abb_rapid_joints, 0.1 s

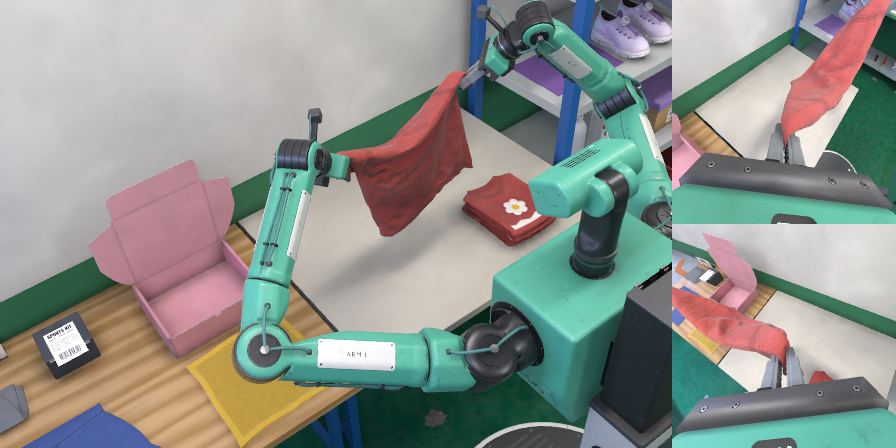R joints 100 37 -45 103 -91 99 -153, 568 -142 1293, 52 44 -73, 65 -76 0, 8. L joints 117 60 -81 105 119 -70 -7, 562 215 1235, 37 -62 -69, -85 -52 1, 3. Torso joints 548. Base. Camera -510 846 2243, 63 -36 -69, -56 -82 -9
T_ROB_R: MoveAbsJ [99.5,37.0,-45.4,102.8,-91.1,98.8,-153.5], vmax, fine, tool0;
T_ROB_R: g_MoveTo 7.9;
T_ROB_L: MoveAbsJ [116.8,60.5,-81.2,105.1,119.1,-70.2,-6.7], vmax, fine, tool0;
T_ROB_L: g_MoveTo 3.4;
Set_torso [547.8];
Set_base [0.0,0.0,0.0];

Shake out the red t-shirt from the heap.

T_ROB_R: MoveAbsJ [98.3,38.9,-45.5,104.2,-91.3,98.9,-153.3], vmax, fine, tool0;
T_ROB_R: g_MoveTo 8.4;
T_ROB_L: MoveAbsJ [121.5,57.5,-82.5,100.4,118.7,-76.0,-3.9], vmax, fine, tool0;
T_ROB_L: g_MoveTo 6.1;
Set_base [0.0,0.1,0.0];
